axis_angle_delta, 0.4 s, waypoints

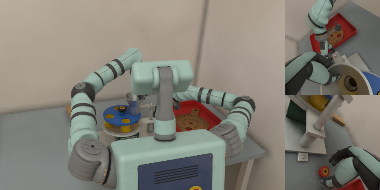R 594 -194 38, 0 0 -100, 66 75 0, 39, tips 13 14 104, 20 65 105, 6 65 105. L 545 -62 193, -16 31 -94, -29 89 35, 0, tips 14 -33 104, 21 -44 105, 7 -43 105. Base. Camera -572 301 812, 84 -28 -45, -29 -95 5

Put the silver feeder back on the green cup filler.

right position: 0.1 0.0 -2.0; rotation: 0.10 -0.65 0.76 0.7; gripper: 3.9; thumb: 0.0 0.0 0.0; index: 0.0 0.0 0.0; middle: 0.0 0.0 0.0
left position: 0.0 0.1 -0.2; rotation: 0.87 0.47 -0.14 0.1; gripper: 0.3; thumb: 0.0 0.3 -0.1; index: 0.0 -0.3 0.0; middle: -0.1 -0.3 0.0
base: 0.0 0.0 0.0
